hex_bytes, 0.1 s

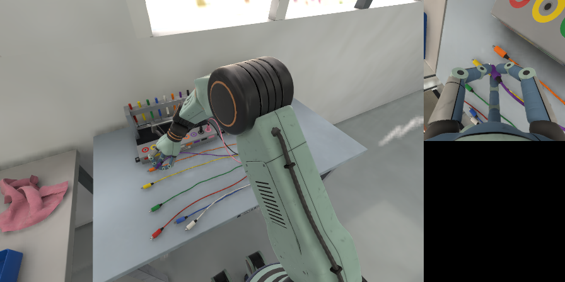R -216 575 410, -51 83 -23, 75 56 36, 11, tips 0 -14 145, 12 5 144, -12 7 145. Base. Camera 631, 0 73 69, 100 0 0

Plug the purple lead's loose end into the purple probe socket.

82F8557647347DA7C4FFF80081D7F27E67E87E681A7F47E9800800800
